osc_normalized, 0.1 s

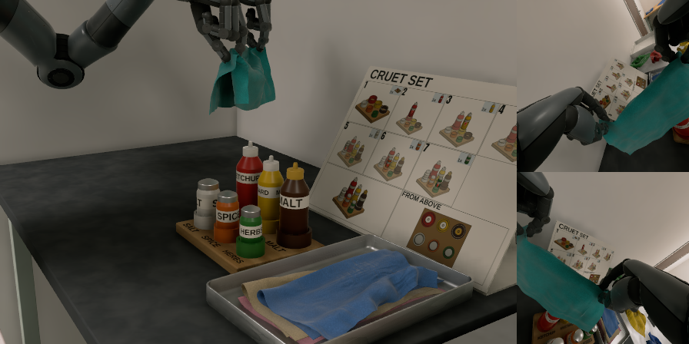R 485 -19 303, 17 -11 -98, 86 -47 20, 0, tips 16 50 121, 25 64 124, 6 45 63, -14 43 57. L 588 144 305, 17 -10 -98, -80 57 -20, 0, tips 16 -46 121, 25 -58 123, 6 -45 63, -14 -43 56. Base. Camera 244 -945 390, 30 91 -28, 95 -31 1

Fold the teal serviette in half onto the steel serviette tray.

[0.000, 0.000, 0.000, 0.000, 0.000, 0.000, 1.00, 0.000, 0.000, 0.000, 0.000, 0.000, 0.000, 0.000, 0.000, 0.000, 0.000, 0.000, 0.000, 0.000, 0.000, 0.000, 0.000, 0.000, 0.000, 0.99, 0.000, 0.000, 0.000, 0.000, 0.000, 0.000, 0.000, 0.000, 0.000, 0.000, 0.000, 0.000, 0.000, 0.000, -0.096]
